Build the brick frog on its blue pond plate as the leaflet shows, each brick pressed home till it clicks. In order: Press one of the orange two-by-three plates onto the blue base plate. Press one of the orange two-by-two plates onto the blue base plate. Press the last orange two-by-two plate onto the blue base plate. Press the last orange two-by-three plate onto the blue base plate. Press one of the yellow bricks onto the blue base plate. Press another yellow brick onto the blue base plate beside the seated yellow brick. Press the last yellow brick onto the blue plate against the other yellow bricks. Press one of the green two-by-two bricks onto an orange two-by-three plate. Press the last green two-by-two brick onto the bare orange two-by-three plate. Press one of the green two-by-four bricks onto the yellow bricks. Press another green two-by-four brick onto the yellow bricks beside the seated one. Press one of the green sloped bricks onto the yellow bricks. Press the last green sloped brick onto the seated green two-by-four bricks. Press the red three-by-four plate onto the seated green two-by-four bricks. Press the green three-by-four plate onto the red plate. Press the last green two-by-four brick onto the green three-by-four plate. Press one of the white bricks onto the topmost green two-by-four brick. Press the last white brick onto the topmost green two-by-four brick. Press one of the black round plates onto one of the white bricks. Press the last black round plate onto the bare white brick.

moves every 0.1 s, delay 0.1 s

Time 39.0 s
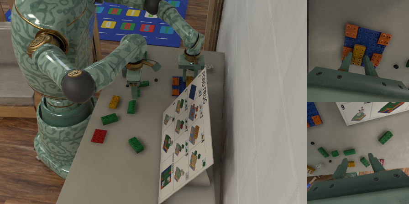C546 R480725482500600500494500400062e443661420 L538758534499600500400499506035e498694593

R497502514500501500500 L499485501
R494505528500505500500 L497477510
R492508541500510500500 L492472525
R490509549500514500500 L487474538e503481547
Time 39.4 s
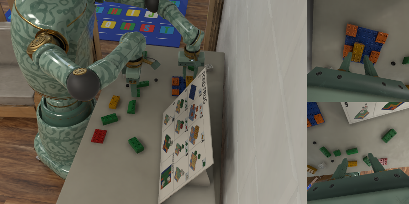C546 R478727490500600500489500401062e452662427 L537751537500600500400500506035e500689601

R489509552500515500500 L484481546
R489510552501515500500 L482487549
R490510552501515499500 L481491550
R490510552501516499500 L481493551501500500500
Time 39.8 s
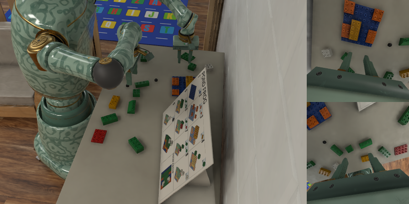C546 R474731512500600499467499405062e468665444 L531743556500600499400500505035e498684623

R490510553501516500500 L481494552
R489510553501516500500 L482495552
R490510552501515500500 L482495551
R490510552501515500500 L482495549
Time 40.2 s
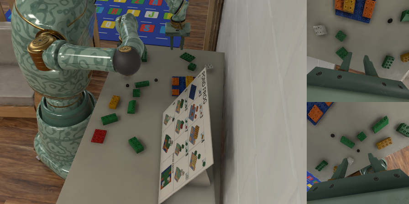C546 R470735532500600500449500414062e476669461 L524741575501600500400501505035e492683639

R490511552500516499500 L483495545
R490513552500516499500 L486496537
R490515551501515499500 L490498526
R491518546501515500500 L494499515
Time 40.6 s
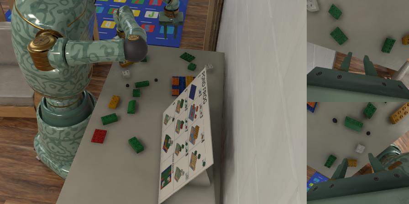C546 R466741557500600499428499430062e480677490 L517739595500600500400500505035e479682657

R493523539501514500500
R495524527501510499500
R498521512501506499500 L500499500
R500514503e498514502
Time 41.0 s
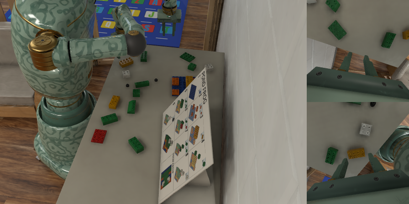C546 R463750572500600500417500444062e478684502 L516739598500600500400500505035e478682658

R500506500
hold
hold
hold
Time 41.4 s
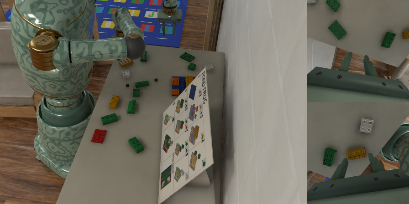C546 R463753572500600500417500445062e478687502 L516739598500600500400500505035e478682658

hold
R502506499500501500500
R504512499
R503513499
R500509500
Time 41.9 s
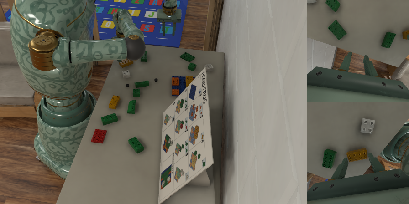C546 R464756572500600500416500446062e478689502 L516739598500600500400500505035e478682658

R499505500
hold
hold
R500500500500500499460
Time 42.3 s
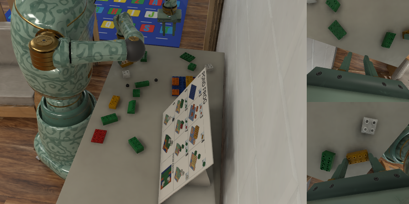C546 R464758572500600500416500446062e478690502 L516739598500600500400500505035e478682658

R500500500500500499460
R500500500500500500460
R500500500500500500490
R500495499500500500490
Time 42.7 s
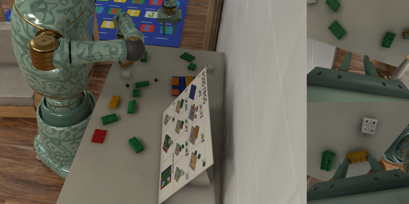C546 R464758572500600500416500446057e478689502 L516739598500600500400500505035e478682658

R501485499500499500490
R509477495500495500500
R522472487500488500500
R534474480500484500500
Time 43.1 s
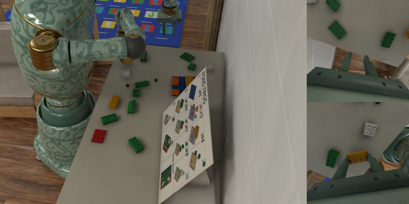C546 R467751570500600500419500441057e479685500 L516739598500600500400500505035e478682658

R542480476500483500500
R545487474499482500500
R545491473499482500500e501489477
R546493474500482500500e501494480
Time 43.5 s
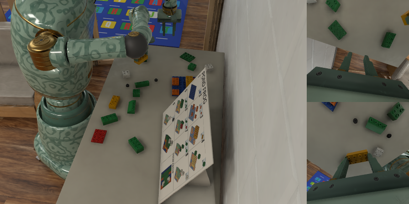C546 R485744559500600500437500422057e480676490 L516739598500600500400500505035e478682658

R547494474500482500500
R547495473500482500500
R546495473500482499500
R546496473499482499500
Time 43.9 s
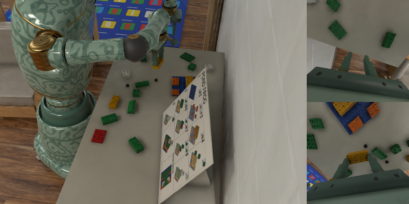C546 R505741548499600501460500408057e480673482 L516739598500600500400500505035e478682658

R546498473499482500500
R543504475500482500500
R538511478500484499500
R527515485500488499500
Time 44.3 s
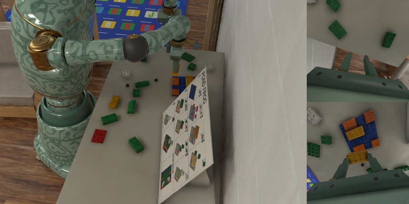C546 R526743535499600501488501401057e480674481 L516739598500600500400500505035e478682658

R513517493499492499500
R503514499
hold
hold
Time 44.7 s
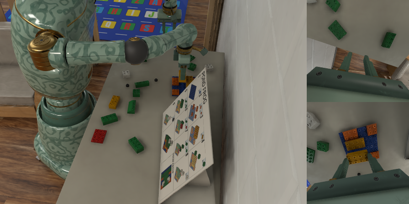C546 R530748533500600500495500400057e480677483 L516739598500600500400500505035e478682658

R499500500
R499500500 L499500500
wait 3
R500504501501499500500
R501508501502499501500
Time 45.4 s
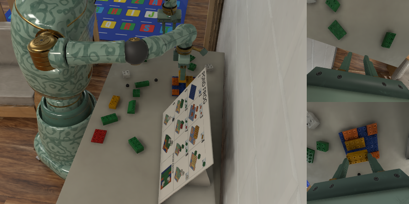C546 R530749534500600500495500400057e480678483 L516739598500600500400500505035e478682658

R501509501
R500508500
R500508500
R501508500
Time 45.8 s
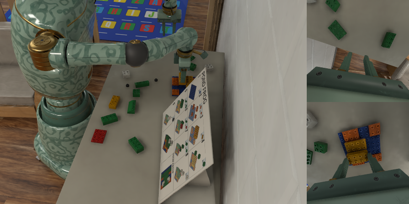C546 R530752534499600502495502400057e480680483 L516739598500600500400500505035e478682658

R501508500
R500507500
R500504499
R500502498
